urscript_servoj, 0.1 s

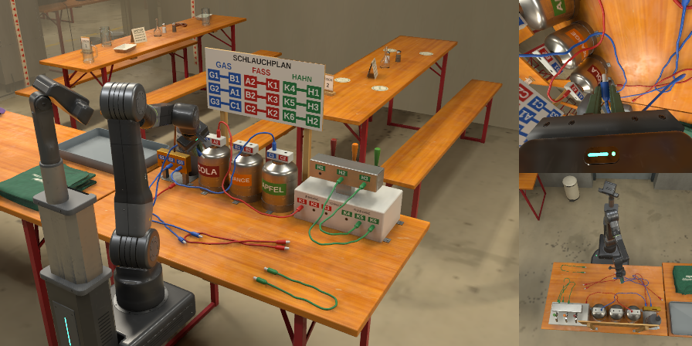R joints -22 11 95 4 38 121, 541 134 280, 53 26 -81, -85 27 -46, 15. Torso joints 374. Base. Camera -946 -1060 1099, 76 48 -43, 53 -85 -1
servoj([-0.3825, 0.1983, 1.6587, 0.0701, 0.6609, 2.1130])
rq_move(221)
set_torso([0.374])
set_base([0.000, 0.000, 0.0000])

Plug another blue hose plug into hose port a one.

servoj([-0.3496, 0.2612, 1.5610, 0.2394, 0.5773, 2.1888])
rq_move(254)
